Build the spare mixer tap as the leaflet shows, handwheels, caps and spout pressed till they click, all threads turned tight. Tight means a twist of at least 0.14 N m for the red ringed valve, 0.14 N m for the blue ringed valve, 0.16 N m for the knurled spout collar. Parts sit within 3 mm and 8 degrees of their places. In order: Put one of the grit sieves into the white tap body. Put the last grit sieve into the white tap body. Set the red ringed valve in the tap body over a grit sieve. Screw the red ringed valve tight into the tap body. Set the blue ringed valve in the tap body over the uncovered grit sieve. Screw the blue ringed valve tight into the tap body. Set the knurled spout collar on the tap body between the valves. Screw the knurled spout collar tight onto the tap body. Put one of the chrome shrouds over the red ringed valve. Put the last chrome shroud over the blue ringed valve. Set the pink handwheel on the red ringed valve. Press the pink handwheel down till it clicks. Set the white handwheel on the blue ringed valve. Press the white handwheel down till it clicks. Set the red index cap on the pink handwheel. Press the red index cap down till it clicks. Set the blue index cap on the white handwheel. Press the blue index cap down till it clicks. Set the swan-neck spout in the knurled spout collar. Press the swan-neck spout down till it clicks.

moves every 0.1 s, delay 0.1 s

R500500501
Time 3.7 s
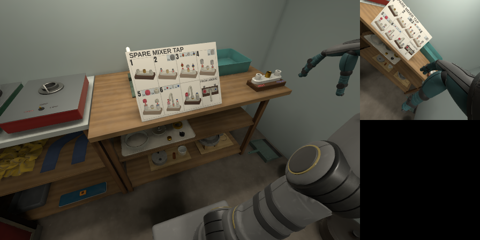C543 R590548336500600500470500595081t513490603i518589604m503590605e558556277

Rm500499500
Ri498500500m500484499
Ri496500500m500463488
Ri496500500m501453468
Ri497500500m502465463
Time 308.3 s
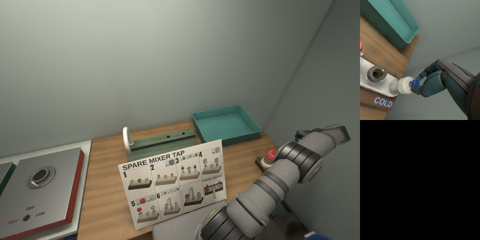C543 R652652368520598500500500600007t513526604i513553605m506538553e579590304

R500504501
R500505501
R500506501
R500506501
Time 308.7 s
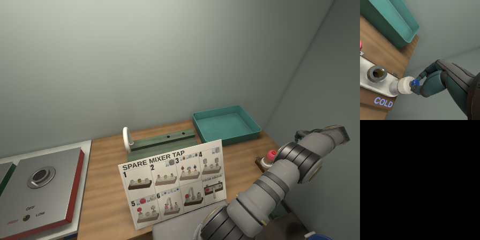C543 R652654368520598500500500600007t513526604i513553605m506538553e579591304

R499507501
R499507500
R499506500
R499500500
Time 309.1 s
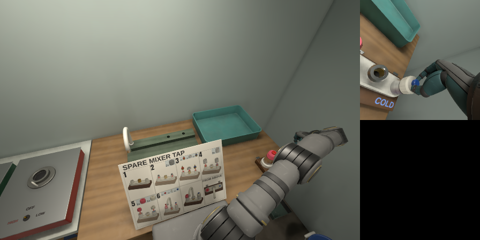C543 R652656369520598500500500600007t513526604i513553605m506538553e579592304

hold
hold
hold
hold
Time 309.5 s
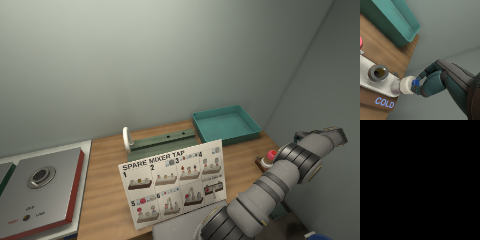C543 R652656368520598500500500600007t513526604i513553605m506538553e579591304

hold
Rt502509497i501491497
Rt500504499i500496499
Rt500499500i500501500
Rt500499500
Rt500498500i500502500
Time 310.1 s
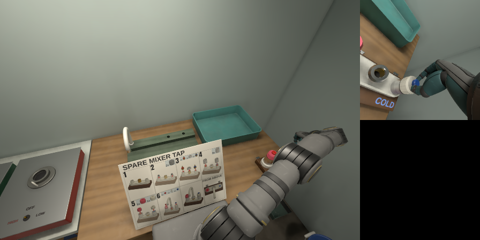C543 R652656368520598500500500600009t513525604i513555605m506538553e579591304

Rt500498500i500502500
Rt500496500i500504500
Rt500497500i500505500
hold
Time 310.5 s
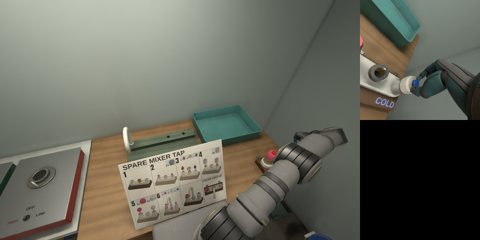C543 R652656368520598500500500600013t513522604i513557605m506538553e579591304

hold
R500499501t500499500i500499500m500499504
R501497501501500503500m500500505
R501496501501500507500m500500505
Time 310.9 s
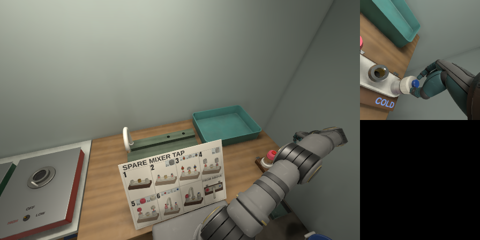C543 R652656368520598500500500600015t513521604i513559605m506537555e580592304

R502494501501500510500m500500505
R501494500500500511500
R501495500500500509500m500499503
R499497500500500506500e512546494
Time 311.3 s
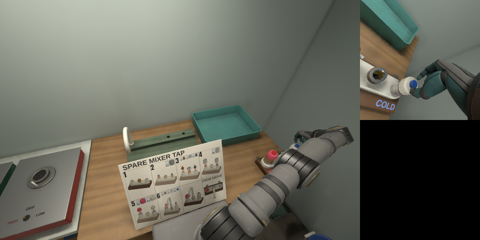C543 R652654369509600501500499600015t513520604i513559605m506537561e584603303

Re508535496
Rm499500501
hold
R499499500m500500501
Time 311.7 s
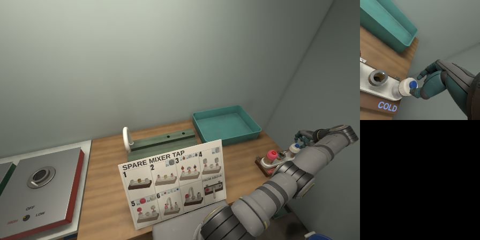C543 R652654369505600500500499600015t513520604i513559605m505536562e585612302

hold
R499499500
hold
hold
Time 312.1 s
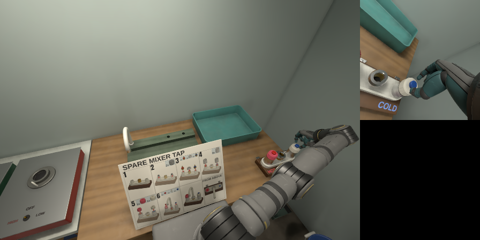C543 R652653368505600501500499600014t513520604i513559605m505536563e586613302

hold
hold
R500499501500502501500e497484502
R500499501500507501500e492458506
R500498500500513502500
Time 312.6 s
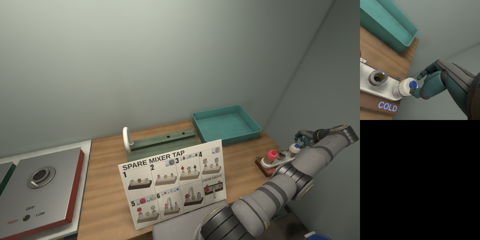C543 R652654369505600501501499600015t513520604i513559605m506536563e585609302

R499498500500517502500
R498498500500519503500
R499498500500519503500
R500498500500519503500
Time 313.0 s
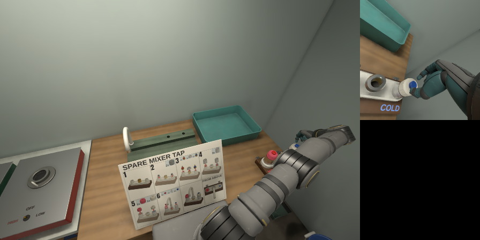C543 R652653369502600500520499598015t513520604i513559605m506536563e581595304

R500498500500514502500
hold
hold
Rt500502500i500499500
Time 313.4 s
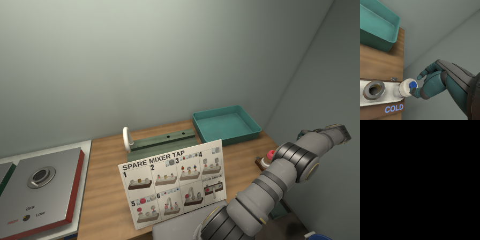C543 R652653368499600500535500594015t513520604i513559605m506536563e579592305

Rt500505500i500496500
hold
Rt500505500i500496500
Rt500504500i500496500
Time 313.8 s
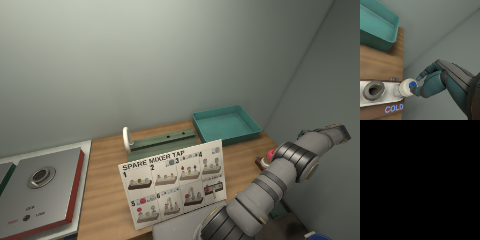C543 R652653368499600500535500594008t513525604i513555605m506536563e579592305

Rt500504500i500496500
Rt500504500i500495500
Rt499504500i500495500
Rt500504500i501495500
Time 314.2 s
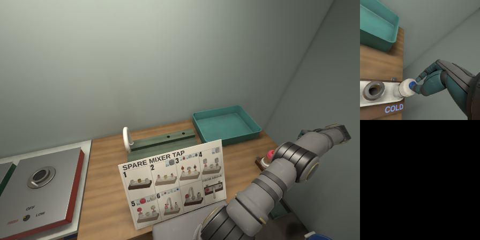C543 R652653368499600500535500594001t513530605i513550605m506536563e579592305

Rt500505500i501495500
Rt500505500i501495500
Rt500505500i500495500
Rt500505498i500494498m500500499
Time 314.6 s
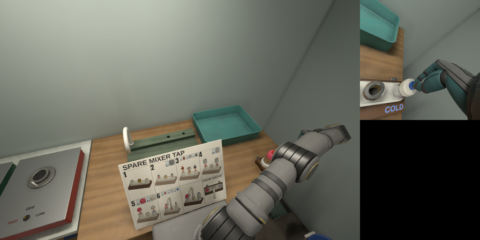C543 R652653368499600500535500594000t513534605i514545606m506536563e579592305

R499501501t502515494i503484493m500500498
R499504501t502518493i503483493m500500497
R499506501t500505499i500499500m500500497
R500506500t501502500i500502501
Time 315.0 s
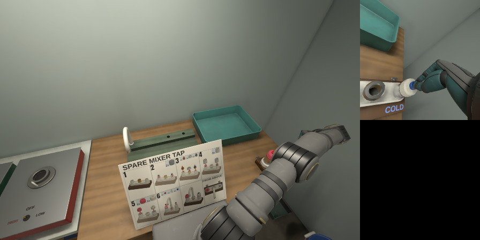C543 R652653369499600500535500594000t512533605i514541605m506536560e579592305

R500508500t501511497i501494498m500500498
R500510500t501507498i500497499m500500499
R500512500499500500500t501511497i501493497m500500501
R500514500t502512497i501493497m500500501
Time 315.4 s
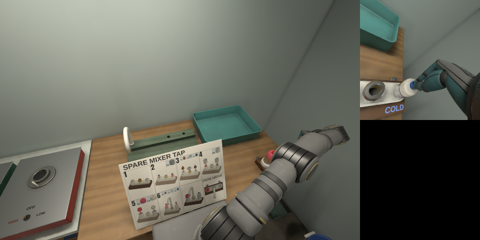C543 R652654369500600501535499594000t512533605i514541605m506536558e579592306

R500517500
R500519500
R501521500
R500522500
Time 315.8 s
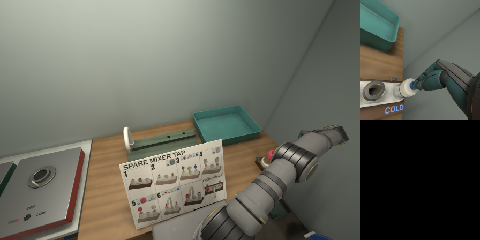C543 R653654370501600501535499594000t511533606i514541605m506536559e580593306

R500523500
R502502503500500500500
hold
hold
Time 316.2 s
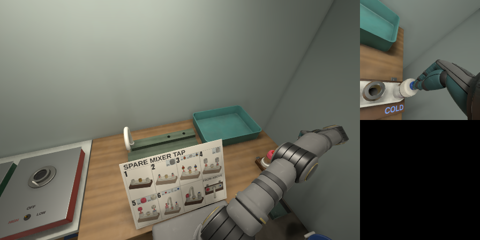C543 R652654369501600501535499594000t512532606i514541605m506536559e579592306

R500502502500500500500
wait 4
Rt501512496
hold
Ri501494498
hold
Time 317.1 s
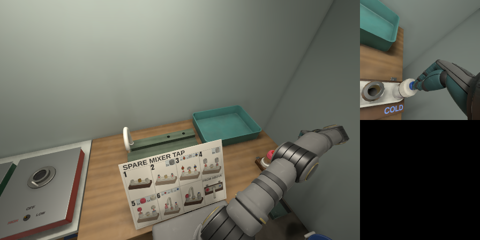C543 R652654369501600501535499594000t512532606i514541605m506536559e579592306

hold
R500498502
R500493502
R500486502t501513496i501493497
R500481501t501504499i500501500
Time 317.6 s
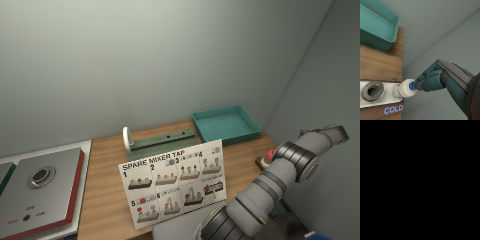C543 R652653369501600501535499594000t511534605i514541605m506536559e578591305

R500482500t502506498i501498499m500500501
R500486500t502510496i501492497
Rt502510497m500500498
R499496500t502506498i501495498
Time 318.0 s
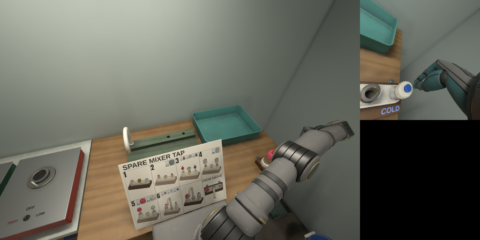C543 R652647369501600501535499594000t511535605i514543605m506536560e578590305

Rt502505498
Ri501496499
hold
Rt501505498
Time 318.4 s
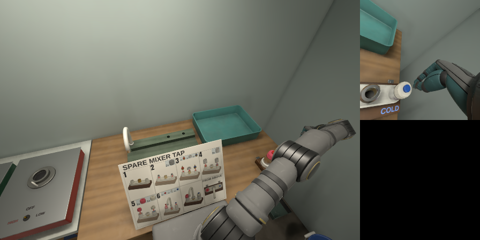C543 R652647369501600501535499594000t512535604i514544606m506536557e578590305

Rt501503499i500498499
Rt501493501i500511502m499499509
Rt500479502i500529502m499505528
Rt498461500i504539501m499535545
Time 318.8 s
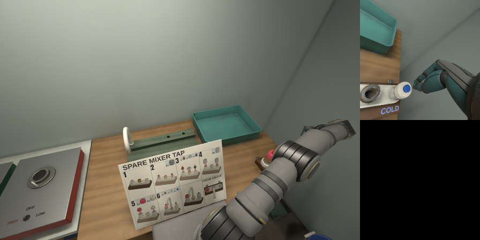C543 R652647369501600501535499594002t512528606i514551607m504535569e578590305

Rt501465499i504537497m501548538
Rt502475497i504524496m502541519
Rt502487497i503511497m500521503
Ri502507498m500513499
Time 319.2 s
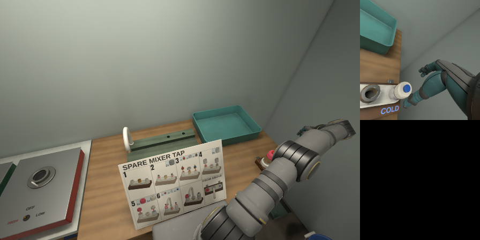C543 R652647369501600501535499594079t513492604i519587605m506581606e578590305

Ri501503499
hold
R496498502500499500500t500506501i500492501m500493499
R490495505500498500500t500512501i500488501m500488500
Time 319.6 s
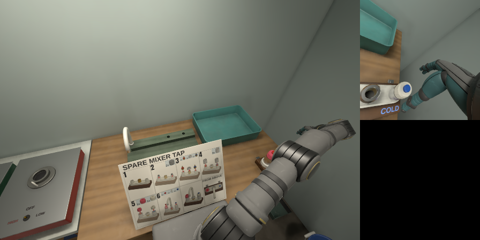C543 R652647369501600501535499594081t513491604i520587605m506587605e578590305

R478490510500496500500t500513501i500487501m500488500
R464485516500493500500t500512500i500488500m500488500
R452480521500490500500t500512500i500488500m500488500
R443477524500488500500t500507500i500494500m500493500
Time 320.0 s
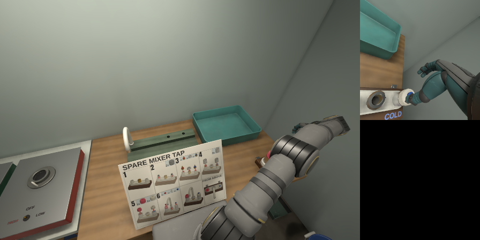C543 R642642374501600501528499596052t513506605i520570606m506571605e572582306

R439476525499486500500t500509500
R436477524499484500500t500501500i500498500m500498500
R435478522499483500500t500501500i500499500m500499500
R434480520500482500500t501510499i500493499m500493499
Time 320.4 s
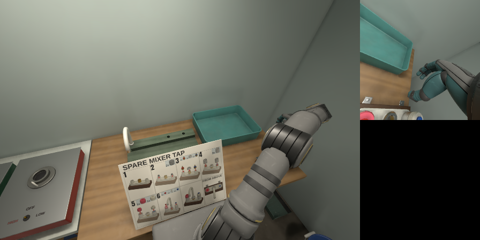C543 R622635382501600501511499599043t513512605i520567606m505567605e563572306

R434482518500481500500t500501500i500498500m500498500
R433483517500480501500t500506499i500496499m500496499
R432485515499479501500t499497500i500501500m500501500
R431486513499478500500
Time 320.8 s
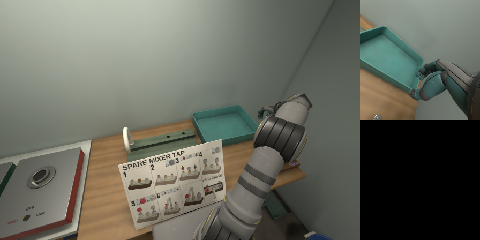C543 R599629388501600501489499599034t513517604i520563605m505563605e555565304

R430488511500477500500
R430489509500477500500t500499500
R430491507500477500500
R430492506500476500500
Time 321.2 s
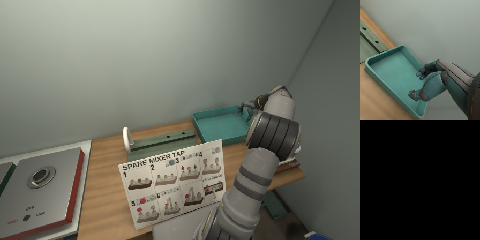C543 R576625391501600501463499593037t512514604i520564605m506564605e548561302

R430494504500476500500
R429495502499476500500
R430495500499476500500
R429496499500475500500
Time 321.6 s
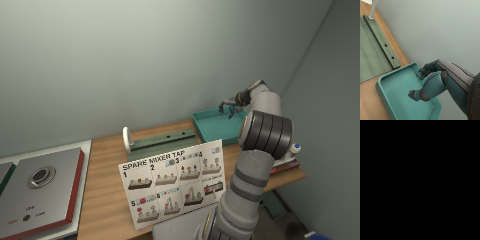C543 R549623392501600501436500577037t512514604i520564605m506564605e543559301

R429497498500475501500
R429497497500475501500
R430498496500475500500
R430499495500476500500
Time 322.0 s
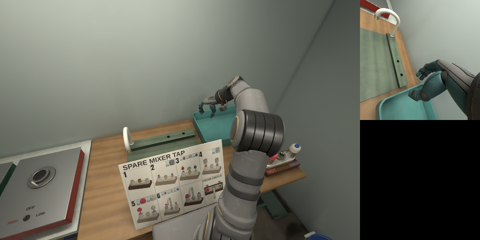C543 R528622391501600501418500558037t512514604i520564605m506564605e539559302

R430500493500476500500
R430500492500477500500
R430501491500477500500
R430501490500477500500
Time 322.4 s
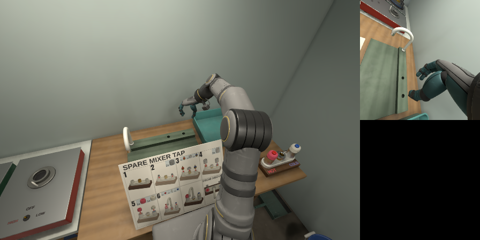C543 R505622388501600501406500533037t512514604i520564605m506564605e534560305

R430501490500478500500
R431502489500479500500
R431502488500480501500
R431503487500481501500
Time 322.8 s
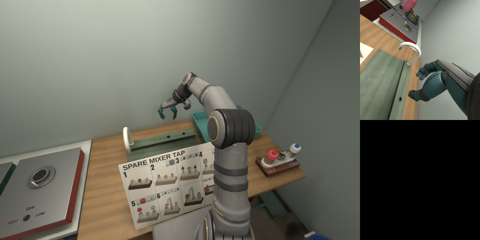C543 R481623385501600502400501509037t512514604i520564605m506564605e528564311

R431503486500482500500
R431503485500483500500
R432504485500484500500
R433504485500485501500
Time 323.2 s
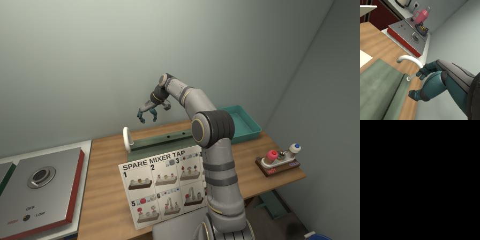C543 R458624380501600502401501488037t512514604i520564605m506564605e518571316

R437505485500487501500
R444505486500489501500
R457506488501492500500
R470505492501495500500
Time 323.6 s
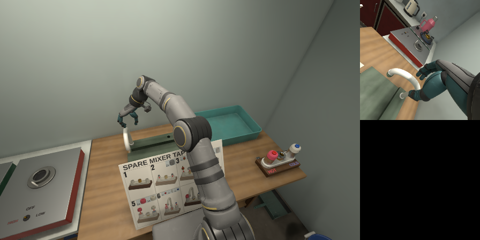C543 R437626375500600502404501473037t512514604i520564605m506564605e507580320

R483504495500497500500
R492502498
hold
hold
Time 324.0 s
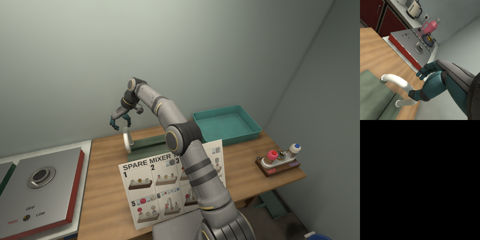C543 R434627374500600502404501472037t512514604i520564605m506564605e503584320

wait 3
R502499500
hold
R502499500
hold
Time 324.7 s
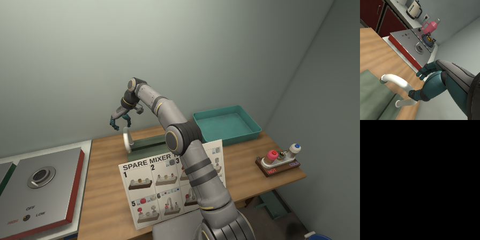C543 R434627374500600502404501472037t512514604i520564605m506564605e504584320

hold
R501507500501500501500
R501514500
R501522500
R500526500501501501500
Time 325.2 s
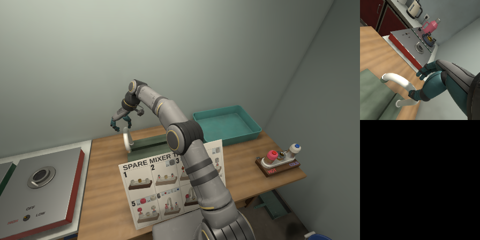C543 R434631374499600502404500472037t512514604i520564605m506564605e505583320

R500523500
R500517500
R501509500
hold
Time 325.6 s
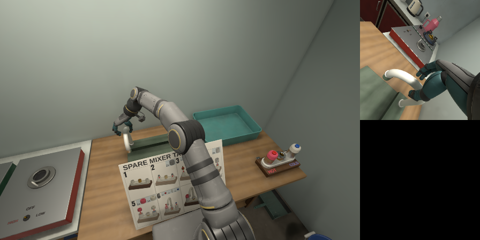C543 R434638374499600503404500472037t512514604i520564605m506564605e505583321

hold
Rt500503500i500498500m500498500
Rt500505500i500496500m500496500
Ri500496500
Rt500504500i500496500m500496500
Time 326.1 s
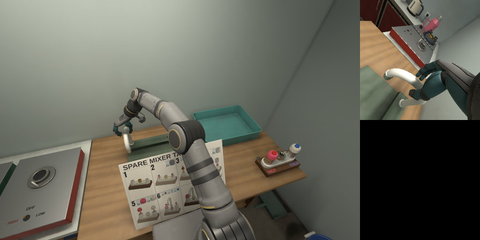C543 R434638374499600503404500472031t513518604i520561605m505561605e506583321

Rt500504500i500496500m500496500
Ri500496500m500496500
Rt500504500i500496500m500496500
Rt500504500i500496500m500496500
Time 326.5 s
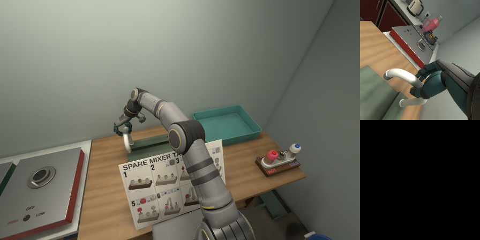C543 R434638374499600503404500472022t513522604i520557605m505557605e506583321

Rt500504500i500496500m500496500
Rt500501500i500496500m500496500
Rt500503500i500499500m500499500
Rt501511497i499496499m500496499
Rt502520493i499493497m499493496
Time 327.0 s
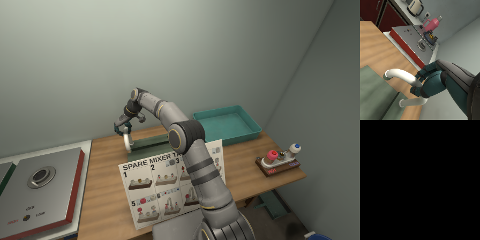C543 R434638374499600503404500472018t513523605i520554605m506554605e506583321

Rt502521492i499491497m499491496
Rt502521492i499489496m499489495
Rt502520493m500489496
hold
